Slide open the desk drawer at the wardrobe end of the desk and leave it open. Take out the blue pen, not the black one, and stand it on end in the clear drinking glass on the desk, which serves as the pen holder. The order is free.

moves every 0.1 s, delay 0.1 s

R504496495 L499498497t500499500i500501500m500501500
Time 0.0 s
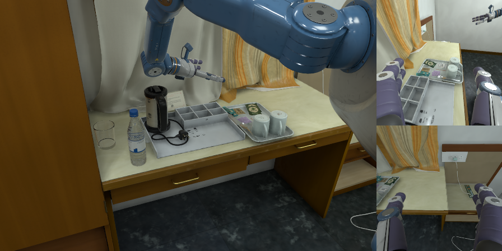C531 R704609525464535586592496540126t500425646i512574647m488574647e739524422 L519601512581531550551505414126t500575645i512426647m488426647e493519431

R511499495499502499500 L493500494499498503500t500488500i500512500m500512500
L494501489498497507500
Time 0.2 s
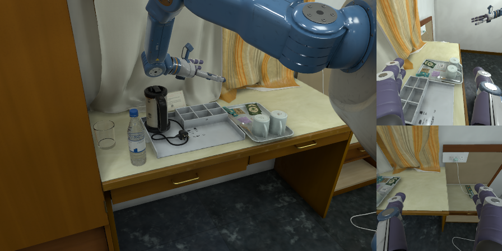C531 R705610525464536586592496540126t500425646i512574647m488574647e739523423 L518601512581532550551505414126t500574646i512427647m488427647e494519431

L493503483497495511500t500489500i500511500m500511500
L490504479497494514500t500493499i500511499m500511499
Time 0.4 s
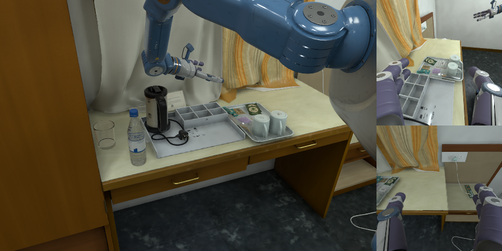C531 R705610525465536587592496539126t500425646i512574647m488574647e739524423 L518602510577537551553507415110t500564646i512437647m488437647e492517429

L489504477496494516500t500494500i500511500m500511500
L490505475495494517500t500494500i500511500m500511500
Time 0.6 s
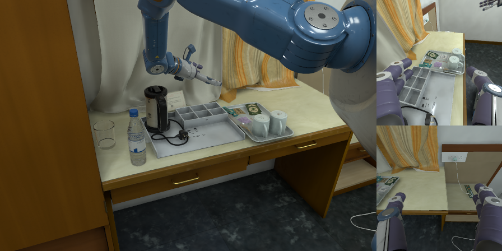C531 R705610525465536587592496539126t500425646i512574647m488574647e739524423 L516603507571546554555511417100t500560646i512443647m488443647e488514422

L491507474495494518500t500494500i500512500m500512500
L492508473496494518500t500493500i500512500m500512500
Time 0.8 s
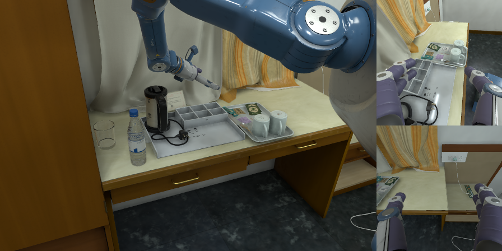C531 R705610525465536587592496539126t500425646i512574647m488574647e739523423 L514605503563555555557515420090t500557646i512449647m488449647e484513413

L493510472497495518500t500492500i500512500m500512500
L494512472497495517500t500491500i500512500m500512500
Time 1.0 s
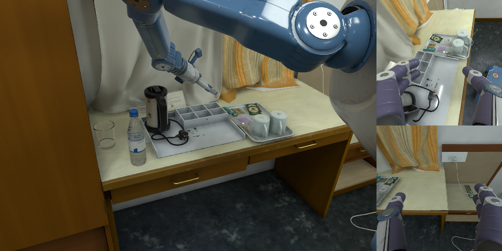C531 R705610525465536587592496539126t500425646i512574647m488574647e739523423 L513608499552563557559522422078t500553646i512457647m488457647e480515404

L495514474498496515500t500491500i500512500m500512500
L497515480503493517500t500491500i500512500m500512500
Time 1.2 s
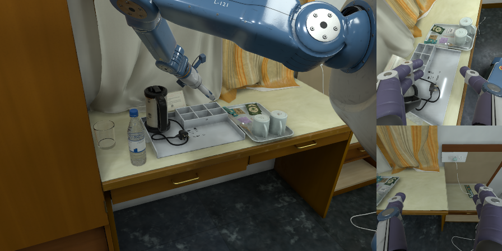C531 R705609525465536587592496539126t500425646i512574647m488574647e739524423 L512612497543569558559527424066t500547646i512464647m488464647e478517399

L495506484507488520500t500491500i500511500m500511500
Re484490528 L495500482506489517500t500489500i500505500m500505500e503497507
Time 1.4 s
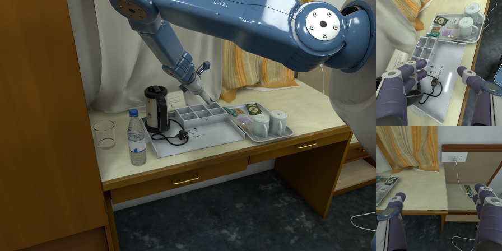C531 R705610525465536587592496539126t500425646i512574647m488574647e739524423 L512618496531572562559537428054t500542646i512471647m488471647e477518399

L494501475503492513500t500488500i500505500m500505500e501502503
L491513467499493513500t500488500e505500515
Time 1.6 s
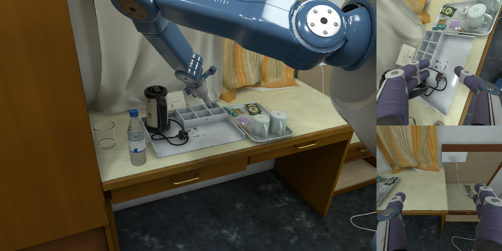C531 R706610525465536586592496539126t500425646i512574647m488574647e739522424 L512620494518573566560546434044t500536646i512474647m488474647e477518400

L488518466499494517500t500498499i500503499m500503499e513489535
L489521471502494517500t500492498i500508498m500508498
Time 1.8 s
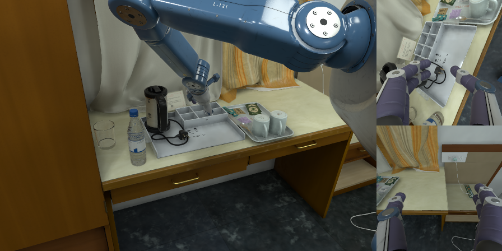C531 R705609525465536587592496539126t500425646i512574647m488574647e739523423 L510624489507575566558551436035t500529646i512477647m488477647e477521399

R505497496 L493521476505494516500t500497500i500501500m500501500
L495523477507494515500t500491498i500504499m500504499
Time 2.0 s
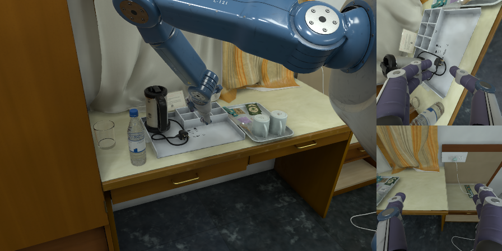C531 R705609525465536587592496539126t500425646i512574647m488574647e739523423 L508630484495573568553560440029t500527645i512480646m488480646e478521404

L497526477508494515500t500499501i500496501m500496501
L497528477509494515500i500497501m500497501
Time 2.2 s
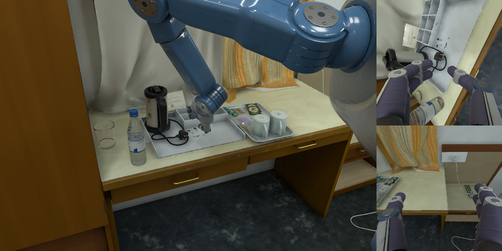C531 R705609525465536587592496539126t500425646i512574647m488574647e739524423 L507635480484568571549568446025t500523644i512480646m488480646e483521416

L498528477509495515500
L498528477510495515500
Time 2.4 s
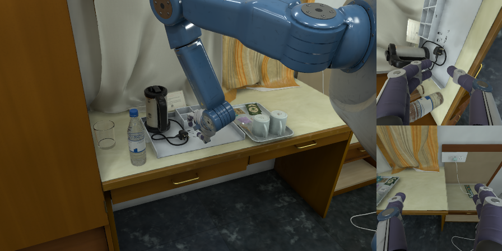C531 R705609525465536587592496539126t500425646i512574647m488574647e739524423 L507641476475561575544576452029t500524645i512478646m488478646e493527433

L497529476511495516500
L498528476511495516500
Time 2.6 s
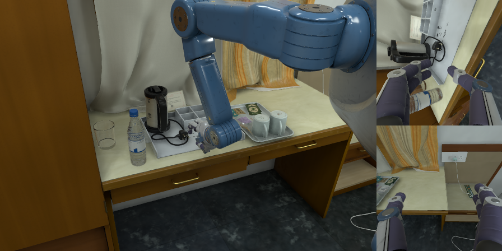C531 R705610525465536587592496539126t500425646i512574647m488574647e739524423 L507647471466552578537584460030t500524646i512477647m488477647e504538444

L500527477511495515500
L500526477512495515500
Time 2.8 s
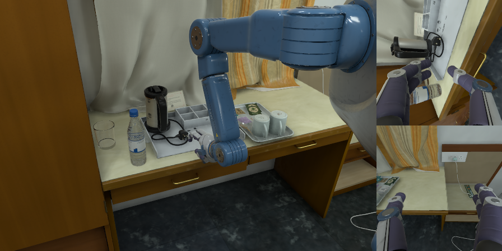C531 R705609525465536587592496539126t500425646i512574647m488574647e739524423 L506652467459542581528590467030t500524646i512477647m488477647e515553450

L499526478512494515500
L499525478511494514500
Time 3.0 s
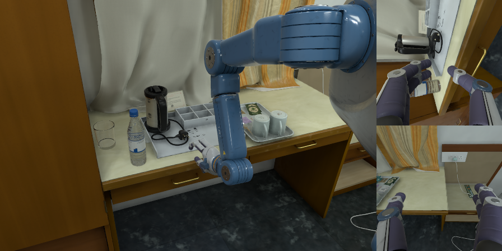C531 R705610525465536586592496539126t500425646i512574647m488574647e739524423 L507658462453530583520595476030t500524646i512477647m488477647e525567450

L499524479510494513500
L499519482508495510500
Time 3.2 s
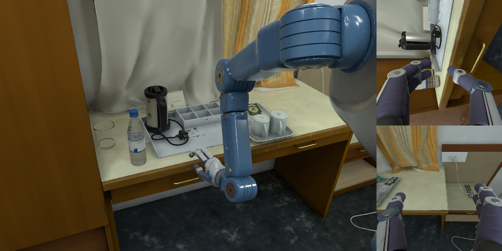C531 R705609525465536586592496539126t500425646i512574647m488574647e739524423 L506663458448519583511598485030t500524646i512477647m488477647e533579446

L500513487506496507500
L500506493503498504500
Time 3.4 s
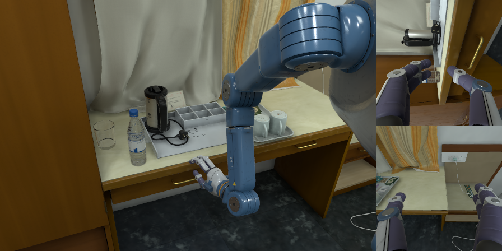C531 R705609525465536587592496539126t500425646i512574647m488574647e739524423 L506666455444511582505599490030t500524646i512477647m488477647e537588441

L500502496501499502500
hold
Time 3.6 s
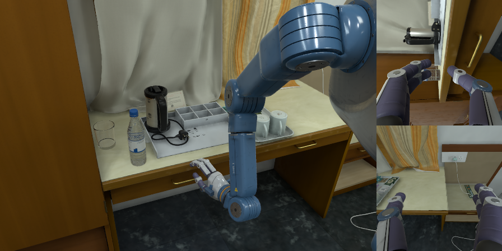C531 R705609525465536587592496539126t500425646i512574647m488574647e739524423 L506668454443508582503600493030t500524646i512477647m488477647e539591439

hold
hold
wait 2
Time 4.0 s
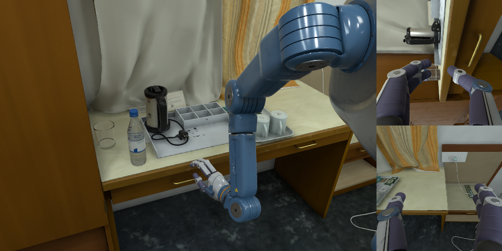C531 R705609525465536587592496539126t500425646i512574647m488574647e739524423 L506668454443508582503600492030t500524646i512477647m488477647e539591438

L500498498
hold
hold
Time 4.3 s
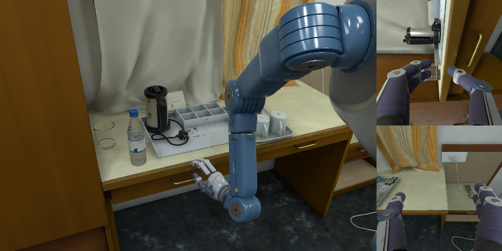C531 R705609525465536587592496539126t500425646i512574647m488574647e739524423 L506667454443508582503600492030t500524646i512477647m488477647e539591439

hold
R504498495 L499501499
R504503495e483497528 L499506499e501504502
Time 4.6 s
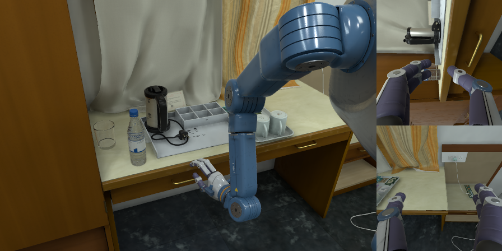C531 R705609525465536587592496539126t500425646i512574647m488574647e739524423 L506667454443508582503600492030t500524646i512477647m488477647e539591439

R504511495e484505527 L500513499e501512503
R504517495e483512528 L501520499e501519503
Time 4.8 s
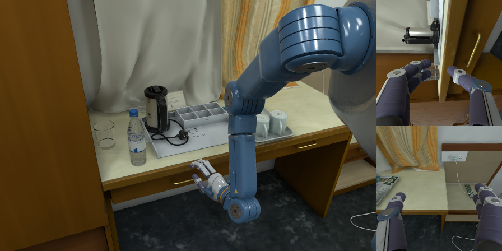C531 R705612525465536587592496539126t500425646i512574647m488574647e739524423 L506669454443508582503600492030t500524646i512477647m488477647e539592438

R504523495e480513534 L501525499e502523500
R504525495e479514536 L500527498e502524498
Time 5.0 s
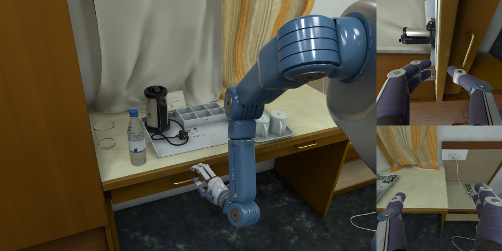C531 R706616525465536587592496539126t500425646i512574647m488574647e739528423 L506674454443508582503600492030t500524646i512477647m488477647e539596438

R503520496e481513531 L500523499e501521501
R503518496e483514527 L500522499e501520502
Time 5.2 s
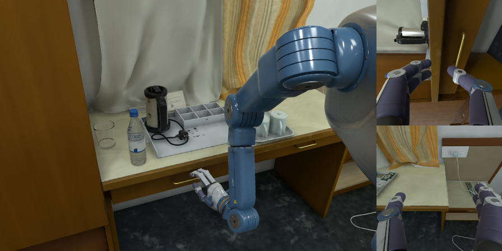C531 R706622525465536587592496539126t500425646i512574647m488574647e738533425 L506680453443508582503600492030t500524646i512477647m488477647e540602438

R503518495e484514526 L500521499e501519502
R504518495e484514526 L500520499e501519502
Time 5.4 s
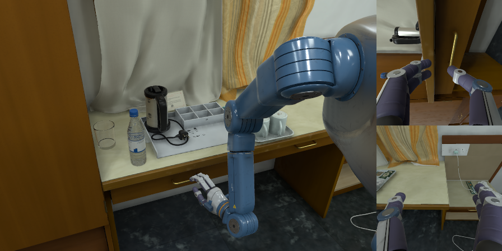C531 R705627525465536587592496539126t500425646i512574647m488574647e738537426 L506685454443508582503600492030t500524646i512477647m488477647e540607438

R504518496e484514526 L500520499e501519502
R503517496e484514525 L500519499e500518503
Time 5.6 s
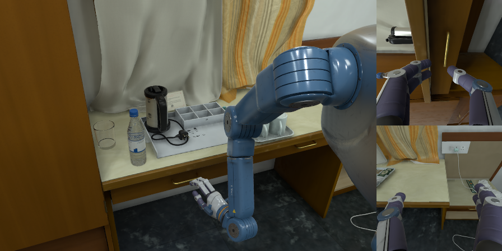C531 R706631525465536587592496539126t500425646i512574647m488574647e738542426 L506689454443508582503600492030t500524646i512477647m488477647e540611437

R503514496e487514521 L500516499e500517505
R503507496e489509517 L500509499e499510506
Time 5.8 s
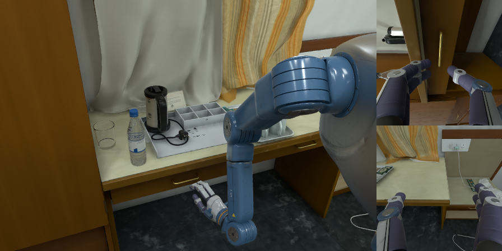C531 R705636525465536587592496539126t500425646i512574647m488574647e738546426 L506693454443508582503600492030t500524646i512477647m488477647e540615438

hold
hold
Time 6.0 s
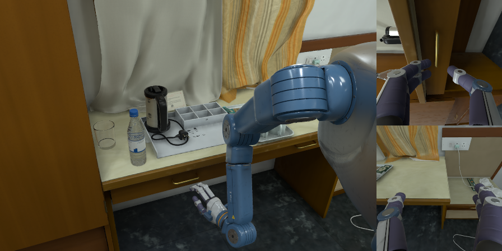C531 R705637525465536587592496539126t500425646i512574647m488574647e738550424 L506695454443508582503600492030t500524646i512477647m488477647e539618439

hold
hold
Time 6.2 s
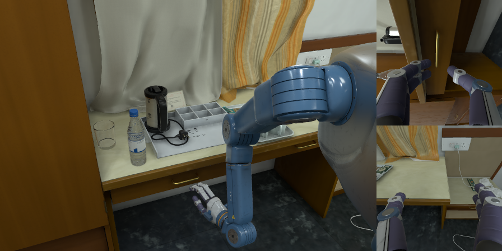C531 R705637525465536587592496539126t500425646i512574647m488574647e739551423 L506695454443508582503600492030t500524646i512477647m488477647e539618439

R504497495
L498500503
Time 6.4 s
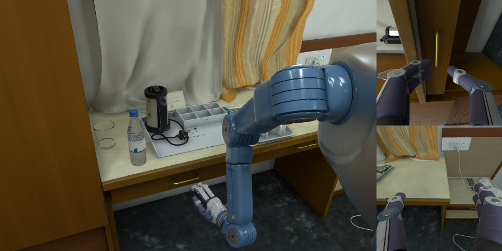C531 R705637525465536587592496539126t500425646i512574647m488574647e739551424 L506695454443508582503600492030t500524646i512477647m488477647e539618439

L495501511
L491501520
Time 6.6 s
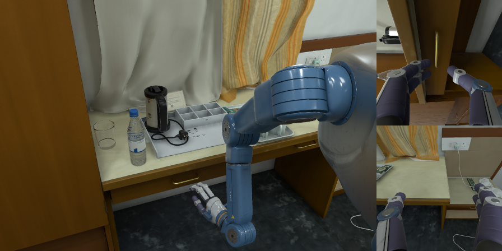C531 R706637525465536587592496539126t500425646i512574647m488574647e739551423 L506695455443508582503600492030t500524646i512477647m488477647e539618439

L489502527
L489501528
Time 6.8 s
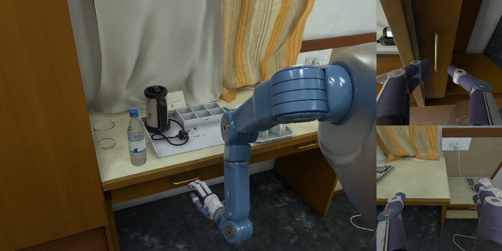C531 R705637525465536587592496539126t500425646i512574647m488574647e739551423 L504695460443508582503600492030t500524646i512477647m488477647e538617440

L490501526
L491501520
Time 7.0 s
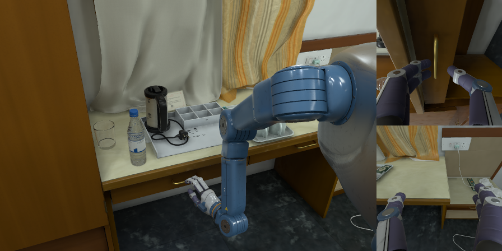C531 R705637525465536587592496539126t500425646i512574647m488574647e739551423 L502696465443508582502600492030t500524646i512477647m488477647e537615441

L493501516
L495500511
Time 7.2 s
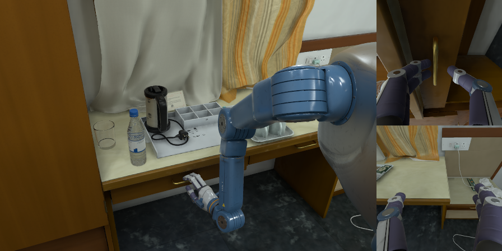C531 R706637525465536587592496539126t500425646i512574647m488574647e739551423 L500696470443508582502600493030t500524646i512477647m488477647e536614441

hold
hold
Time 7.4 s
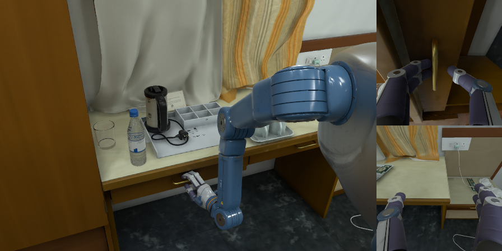C531 R705637525465536587592496539126t500425646i512574647m488574647e739551423 L499697472443508582503600492030t500524646i512477647m488477647e536614442

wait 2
L500499499t500495500i500505500m500505500
hold
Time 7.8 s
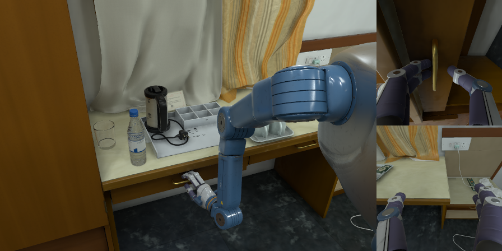C531 R706637525465536587592496539126t500425646i512574647m488574647e739551423 L499697472443508582503600492030t500524646i512477647m488477647e536614442

Lt500494500i500506500m500506500
Lt500494500i500506500m500506500
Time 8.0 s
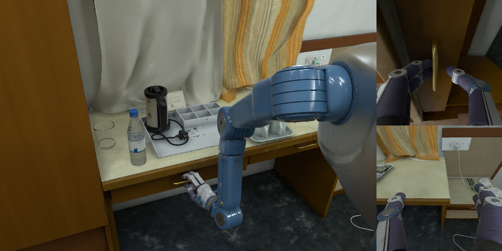C531 R706637525465536587592496539126t500425646i512574647m488574647e739551423 L499697472443508582503600492023t500521646i512480647m488480647e536614442

Lt500495500i500506500m500506500
Lt500495500i500506500m500506500
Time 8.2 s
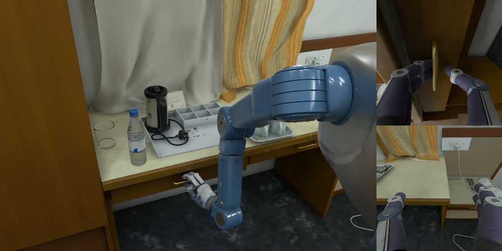C531 R706637525465536587592496539126t500425646i512574647m488574647e739551423 L499697472443508582503600492017t500518646i512483647m488483647e536614442

Lt500495500i500506500m500506500
Lt500495500i500506500m500506500
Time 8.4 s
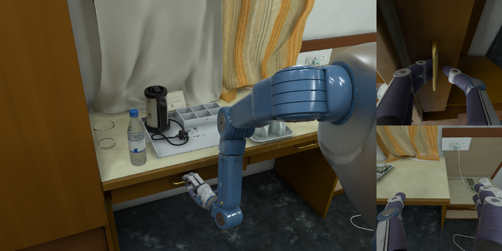C531 R706637525465536587592496539126t500425646i512574647m488574647e739551423 L499697472443508582503600492011t500515646i512487647m488487647e536614442

Lt500495500i500506500m500501500
Lt500495500i500506500m500500499
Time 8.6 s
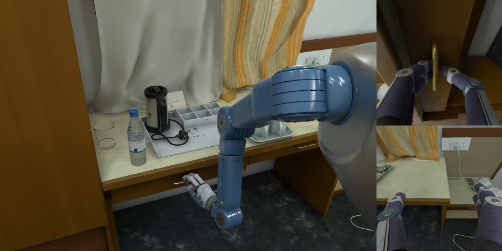C531 R706637525465536587592496539126t500425646i512574647m488574647e739551423 L499697472443508582503600492005t500512646i512490647m488489648e536614442

Lt500499500i500501500m500503499
L500498499t500495497i500504497m500508497
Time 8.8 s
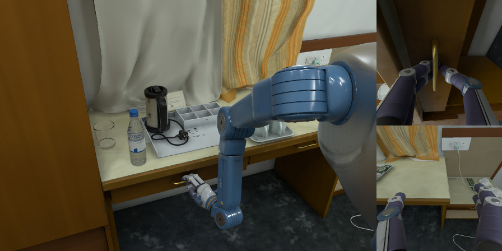C531 R706637525465536587592496539126t500425646i512574647m488574647e739551423 L499697472443508582503600492001t500509646i512493647m488488648e536614442

L500497498t500488493i500510494m500514494
L500497498t500481489i500515492m500519491
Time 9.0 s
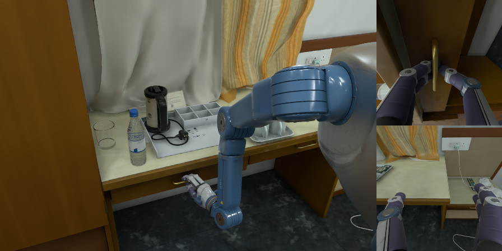C531 R706637525465536587592496539126t500425646i512574647m488574647e739551423 L499696473443508582503600492000t500508645i512494647m488490647e535613442

L500497498t500483490i500514492m500518491
L501497497i500514493m500517492
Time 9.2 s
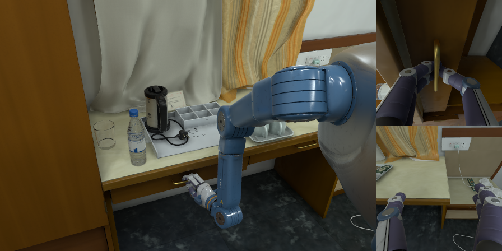C531 R706637525465536587592496539126t500425646i512574647m488574647e739551423 L499696473443508582503600492000t500503642i512497645m488493646e535613442

L501497497
L501497497m500515493
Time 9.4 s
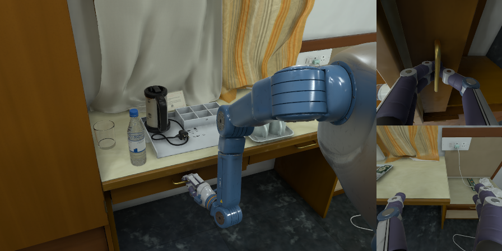C531 R705637525465536587592496539126t500425646i512574647m488574647e739551423 L499696473443508582503600492000t500502642i512498644m488495645e535613443

L501497497
L501497497t500484491
hold
Lt500484490
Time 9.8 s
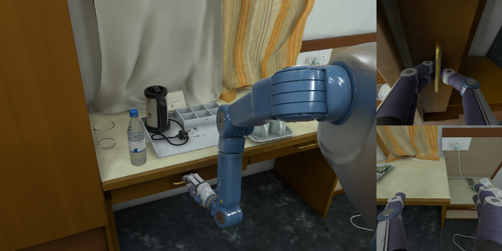C531 R705637525465536587592496539126t500425646i512574647m488574647e739551423 L499695473443508582503600492000t500503643i512499644m488495645e535612443

hold
Lt500483490
hold
L501497496
L504497489499500499500
L508497479498500498500
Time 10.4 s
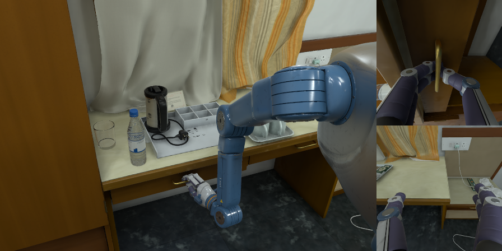C531 R705637525465536587592496539126t500425646i512574647m488574647e739551423 L499695473443508582503600492000t500503643i512499644m488495645e535612443

L512497469495500498500
L514497462492500497500
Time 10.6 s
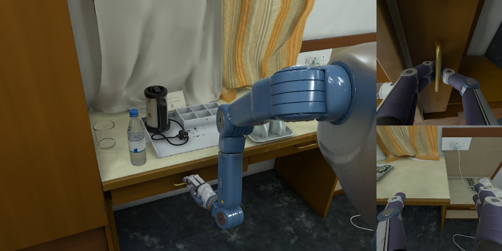C531 R705637525465536586592496539126t500425646i512574647m488574647e739551423 L500695470443510582504599490000t500503643i512499644m488495646e535612443

L516497457489501495500
L517497455487502494500
